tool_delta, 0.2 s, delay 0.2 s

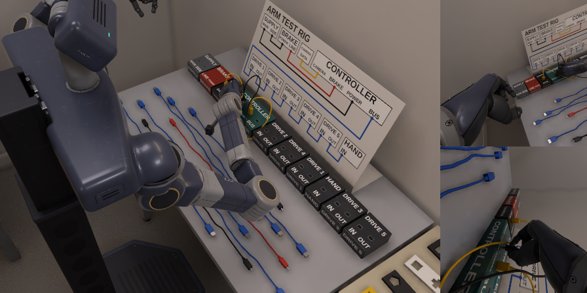R 78 1046 1142, 60 66 46, -53 -10 84, 0, tips 13 37 124, 16 58 126, 7 45 63, -10 43 56, -22 42 51. L -232 805 1311, 18 94 -29, -85 0 -53, 15, tips 15 -26 124, 15 -68 125, 6 -44 74, -10 -41 66, -22 -39 59. Base. Camera 1117, 0 74 67, 100 0 0

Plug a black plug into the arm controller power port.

R507495508496500505500t506537480i508463478m500500500r500500500l501500500 L500500500500500500501t500501500i500500500m500500499r500500499l500500500 B500500500
